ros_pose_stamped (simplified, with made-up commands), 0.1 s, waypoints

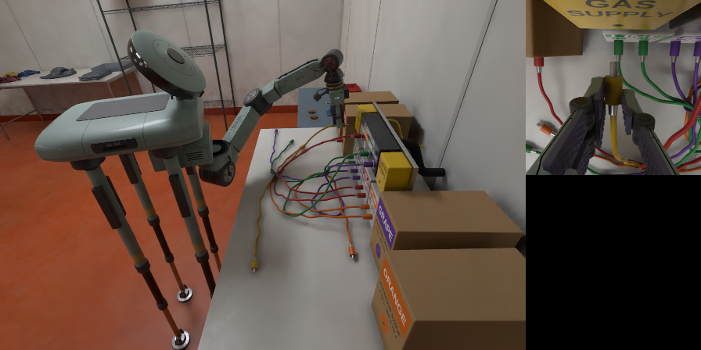R 746 58 215, 17 -4 -98, -27 -96 0, 16. Base. Camera 302 -917 682, 9 82 -56, 98 -16 -8
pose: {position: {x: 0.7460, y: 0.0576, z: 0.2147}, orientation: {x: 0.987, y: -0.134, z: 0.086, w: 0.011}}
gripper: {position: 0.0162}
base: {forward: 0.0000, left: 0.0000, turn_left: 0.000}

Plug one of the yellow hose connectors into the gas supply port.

pose: {position: {x: 0.7657, y: 0.0486, z: 0.2132}, orientation: {x: 0.987, y: -0.136, z: 0.090, w: 0.011}}
gripper: {position: 0.0000}
base: {forward: 0.0006, left: -0.0002, turn_left: -0.001}
